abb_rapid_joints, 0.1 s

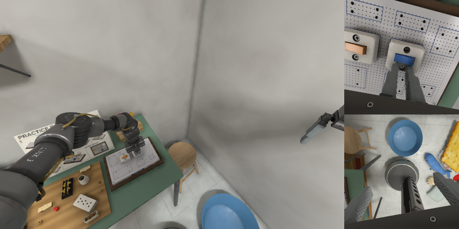R joints 166 61 -135 140 -84 40 -162, 310 -400 545, 0 0 -100, -64 -77 0, 110. L joints 71 17 -113 57 -57 0 -14, 576 230 74, 0 0 -100, 52 -85 0, 14. Torso joints 933. Base. Head 1 43. Camera 133 1 834, 73 1 -69, 1 -100 0
T_ROB_R: MoveAbsJ [166.5,60.6,-134.9,139.9,-83.6,40.1,-162.4], vmax, fine, tool0;
T_ROB_R: g_MoveTo 110.0;
T_ROB_L: MoveAbsJ [71.4,16.9,-113.4,57.3,-56.6,-0.4,-14.4], vmax, fine, tool0;
T_ROB_L: g_MoveTo 13.9;
Set_torso [933.3];
Set_base [0.0,0.0,0.0];
Set_head [0.9,43.3];

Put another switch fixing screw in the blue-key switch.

T_ROB_L: MoveAbsJ [71.8,17.3,-113.3,58.2,-57.0,-0.6,-14.0], vmax, fine, tool0;
T_ROB_L: g_MoveTo 23.4;
